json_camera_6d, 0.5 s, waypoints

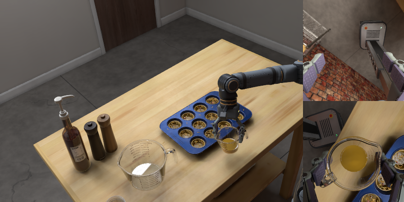R 308 150 1343, 7 95 32, -90 -8 43, 86. L 299 311 684, 11 76 64, 11 -65 75, 106. Camera 1117, -11 -76 -64
{"right": {"position": [0.308, 0.150, 1.343], "rotation": [-0.430, 0.313, -0.847, -0.900, -0.078, 0.428], "gripper": 0.086}, "left": {"position": [0.299, 0.311, 0.684], "rotation": [-0.988, 0.011, 0.155, 0.111, -0.647, 0.755], "gripper": 0.106}}

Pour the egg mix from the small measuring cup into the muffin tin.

{"right": {"position": [0.281, 0.118, 1.350], "rotation": [-0.749, 0.250, -0.614, -0.661, -0.224, 0.716], "gripper": 0.076}, "left": {"position": [0.299, 0.311, 0.684], "rotation": [-0.988, 0.011, 0.154, 0.111, -0.647, 0.754], "gripper": 0.106}}
